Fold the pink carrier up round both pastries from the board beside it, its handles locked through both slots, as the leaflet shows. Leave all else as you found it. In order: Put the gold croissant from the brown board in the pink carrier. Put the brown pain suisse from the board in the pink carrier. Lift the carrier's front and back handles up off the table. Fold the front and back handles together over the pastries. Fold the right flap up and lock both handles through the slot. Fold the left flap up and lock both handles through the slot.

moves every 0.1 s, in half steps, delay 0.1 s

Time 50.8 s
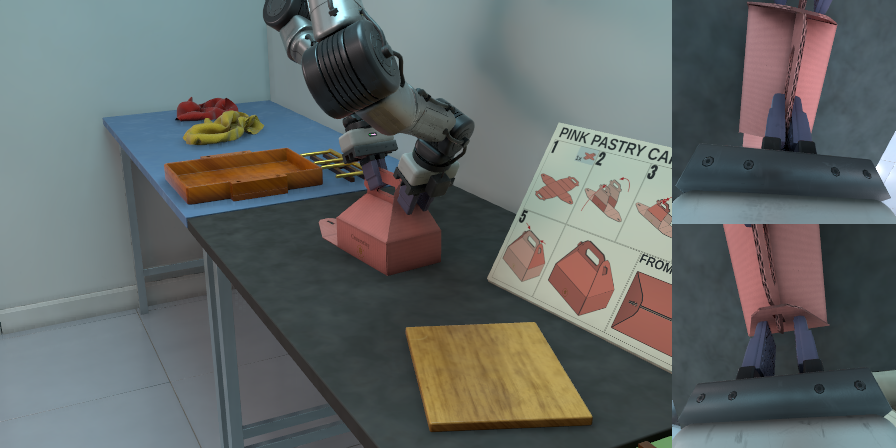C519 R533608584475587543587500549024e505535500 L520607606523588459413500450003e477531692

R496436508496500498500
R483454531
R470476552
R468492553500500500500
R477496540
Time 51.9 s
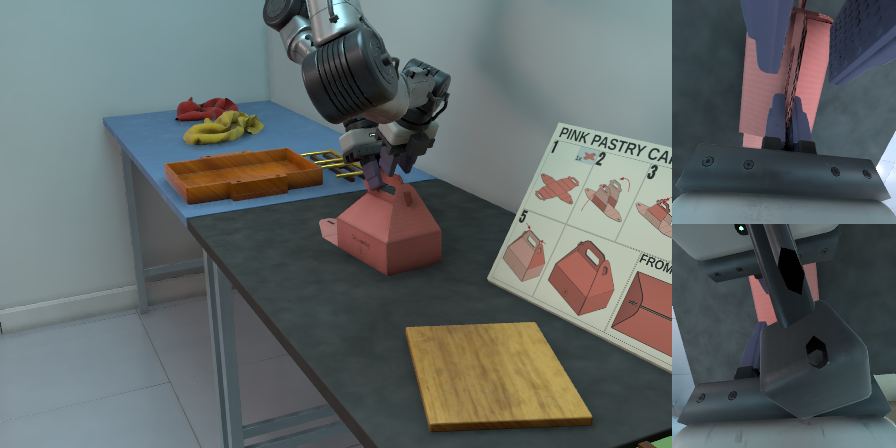C519 R526595595477588541587500549027e504538503 L520607606523588459413500450003e477531692

hold
hold
hold
hold
hold
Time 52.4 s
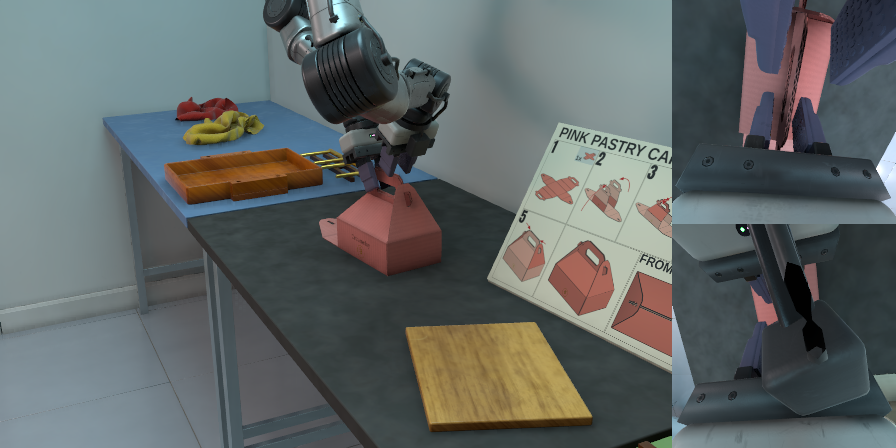C519 R526595595477588541587500549027e504538503 L520607606523588459413500450023e477531692

hold
R500502500 L496498505
R498512504 L487494523
R496524508 L475490549
R493532512 L462488575
R495534511500500500473 L452488589500500500489
R497530509 L448498594
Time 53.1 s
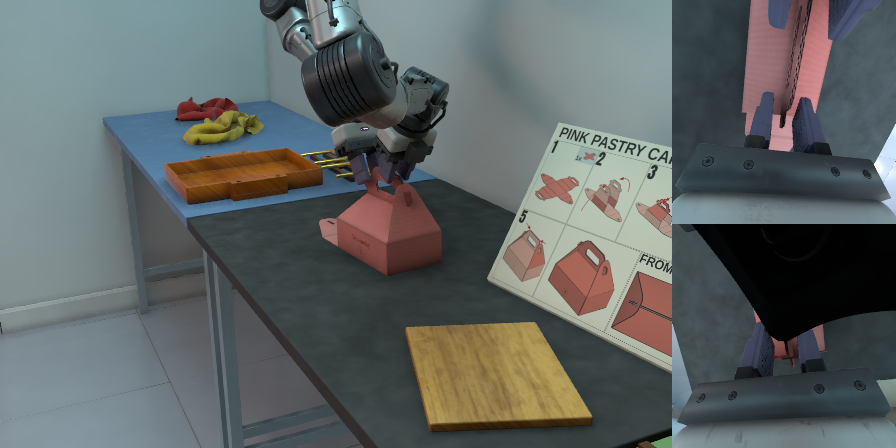C519 R525599597477588541587500549027e504540505 L515605616523588459413500451023e475525700

R496522508 L448510594499500498500
R498512504 L450522593e507456560
L448530591497500499500e535480573
L452536589497500499500e545492569
L451540587497500499500e539496553
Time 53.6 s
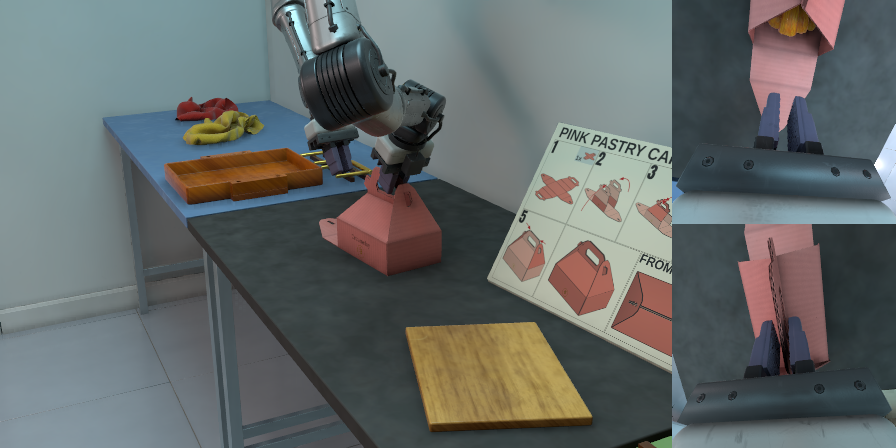C519 R524604598477588541587500549009e504541507 L501608640524588458413500451012e475511717

L454548578e526500531
L458556570e536520524
L471568549499500498500e560552520
R500498500 L487576531e561568504
R502484499 L497572514
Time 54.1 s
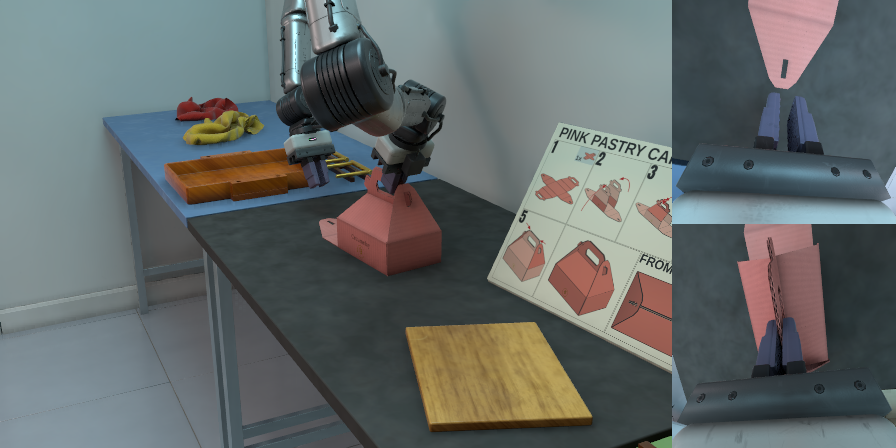C519 R524604598477588541587500549003e504541507 L489622660524587457413500451012e487516727

R499466498 L498556504
R500454500 L500530500
R500452500 L501510497
R500456500 L505500487
R500464500 L512498475
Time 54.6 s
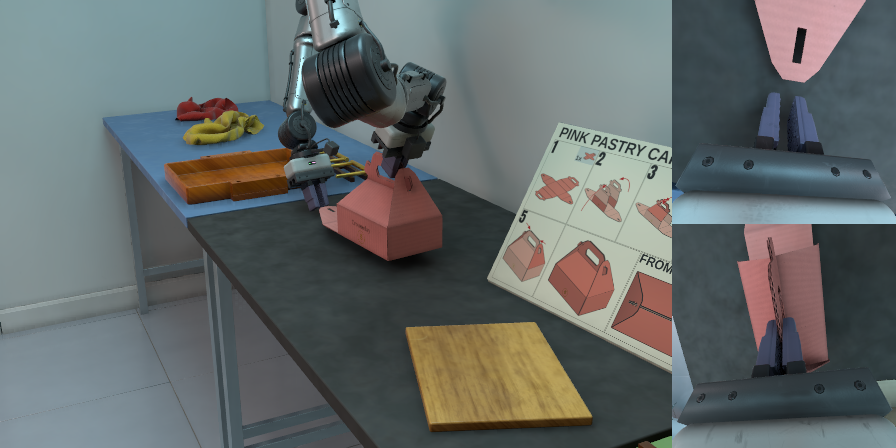C519 R524595598477588541587500549003e504540505 L489634662525587457413500451012e493526724

R502478499 L517498471
R500494500 L515498475
R498506501 L509492484
R498512501 L503488493
R499520503 L503484498
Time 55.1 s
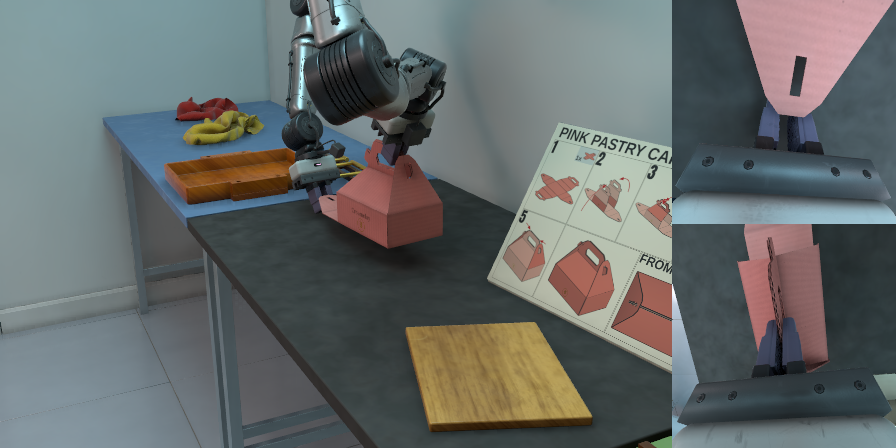C519 R525591598477588541587500549003e505539504 L492633656525587457413500451012e490526721

R498528501 L505482494
R498534501 L506484491
R500538500 L507486485
R501536502 L509484482e484490494
R500530500 L511478478e484488494
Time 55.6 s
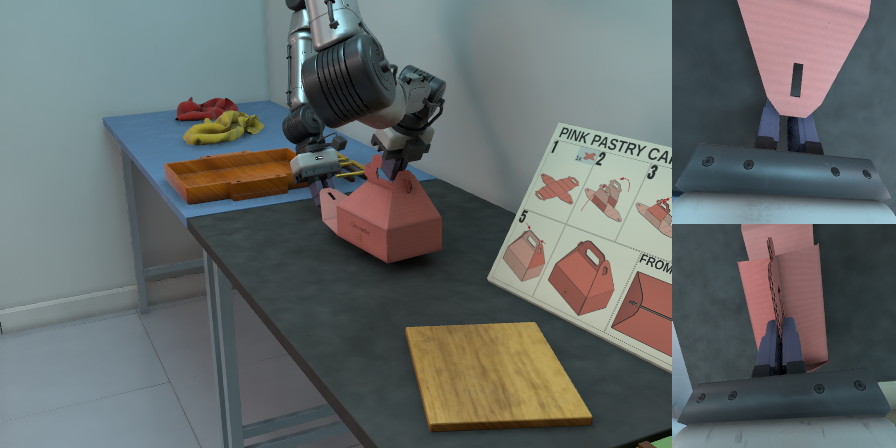C519 R524599598477588541587500549003e504540506 L493629654525587457413500451012e488523721

R500522500 L514468474e491488501
R500514500 L519460468e502492511
R500506500 L525450459e510498515
L529446451e515506511
L529450444e518514505
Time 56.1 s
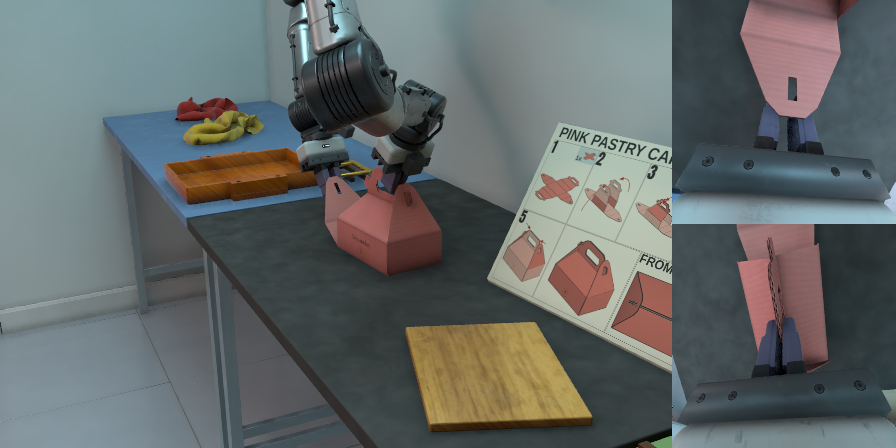C519 R524604598477588541587500549003e504542507 L498620646525587457413500451013e487521722

L533458441500500500511
L534468440
L533476441
L528486449
L523492460
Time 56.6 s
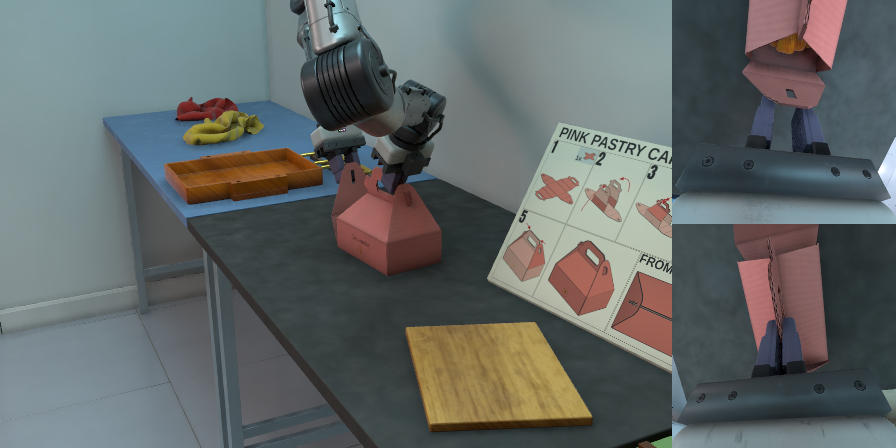C519 R524604598477588541587500549003e504542507 L506609631525587457413500451024e491527720

L521496466
L517500471
L514504474
L512506475
L515506475
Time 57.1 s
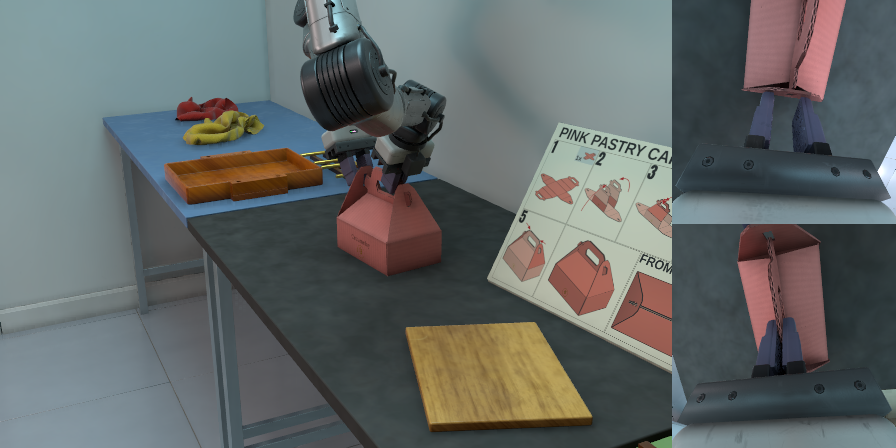C519 R524604598477588541587500549003e504541507 L511609622525587457413500451023e492532715

L516508477
L514506481
hold
hold
R493504512
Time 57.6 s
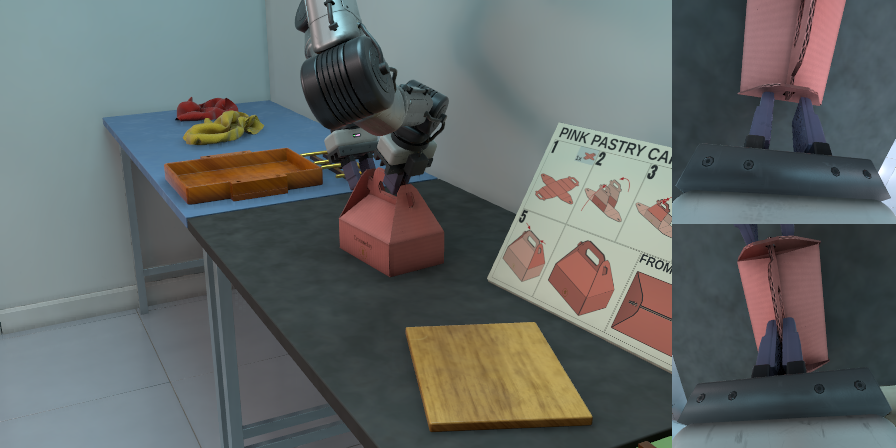C519 R525604597477589541587500549003e504541506 L513610619524587458413500451023e493535712

R493508512
R492510513 L511502488
R495512506
R495514506
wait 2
R495508506501500502540 L498496508
R495502506501500502540 L491490518
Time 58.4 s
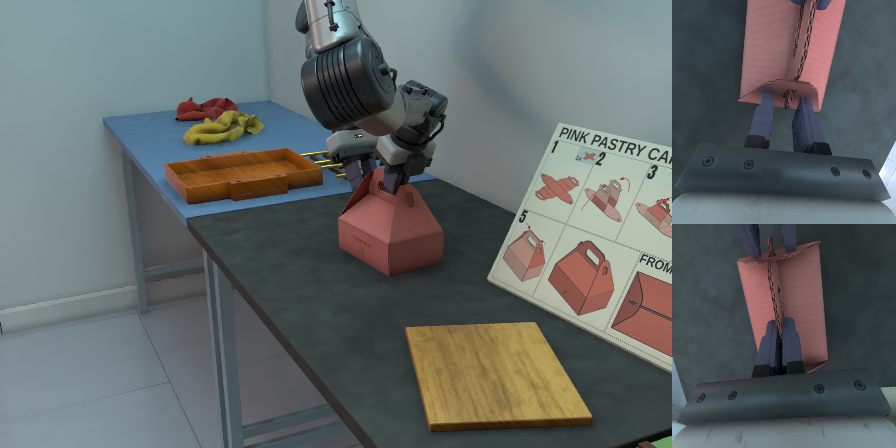C519 R525604597477588541587500549003e504541507 L513610618524587457413500451023e493535711

R495500506501500502540 L481486532
R496496505503500501540 L478478539501500502540
R502476496502500499540 L478468539504500502540e495466535
R509456484500500500540 L479458536507500503540e492464534
R517440471497500499540 L479450534508500504540e498466536
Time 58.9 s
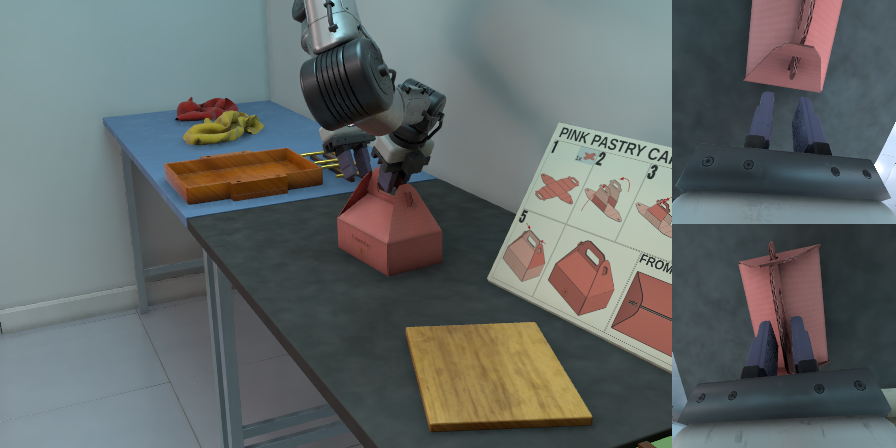C519 R525602598477588541587500549023e504541506 L509605626524587458413500451023e492529718

R523434460497500499540 L480446535509500506540e515476540
R533436446493500497540 L480444535511500505540e531486542
R539442432489500495540 L482444534511500505540e537492540
R541448428488500493535 L483448531509500506539e533492533
R539452430488500493500 L485454527508500504500e527494525
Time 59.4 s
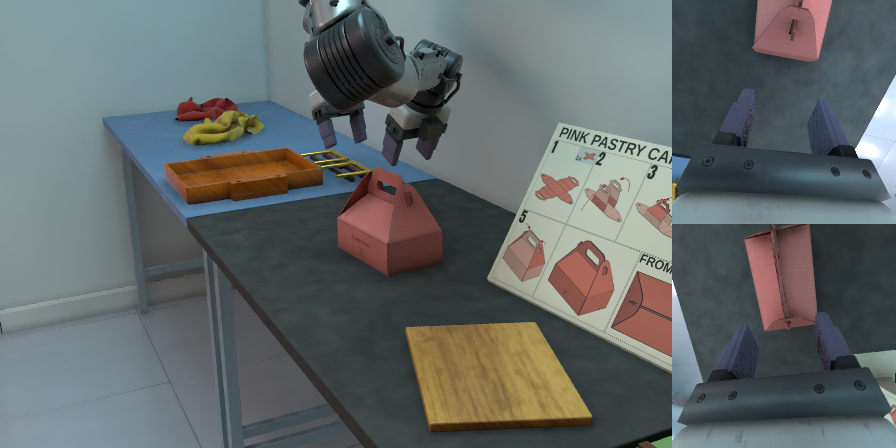C519 R532586585479591536587500549068e506531496 L504590635520592466413500451063e496523729

R532462444491500494500 L488464521507500503500e520496518
R522474461495500496500 L492476513e514498510
R511488480497500499500 L496488508503500501500e508500504
hold
hold
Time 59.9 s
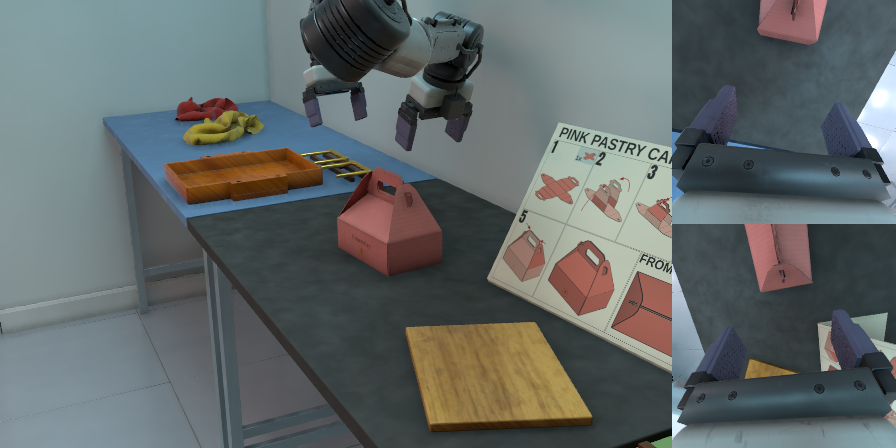C519 R539577572483594530587500549094e506521488 L501581640517594470413500451093e501522734

hold
R500500500
hold
hold
hold
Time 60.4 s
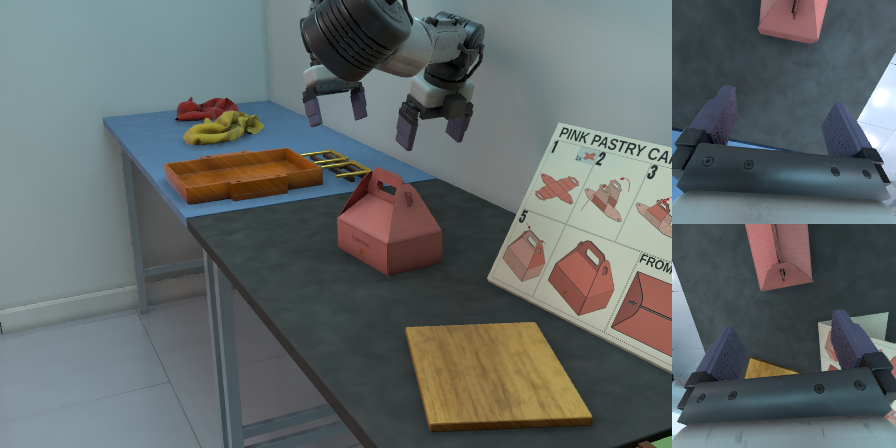C519 R539577572483594530587500549094e507521488 L501581640517594470413501451093e501522733

hold
hold
hold
hold
hold
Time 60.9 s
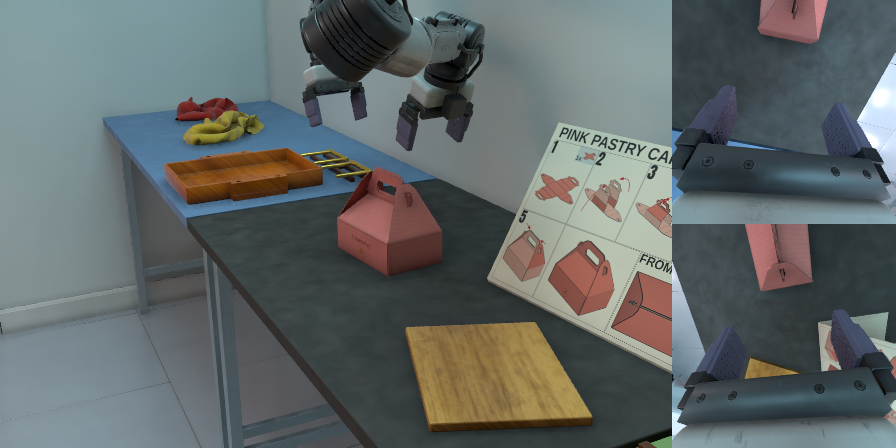C519 R539577572483594530587500549094e507521488 L501581640517594470413501451093e501522733

done
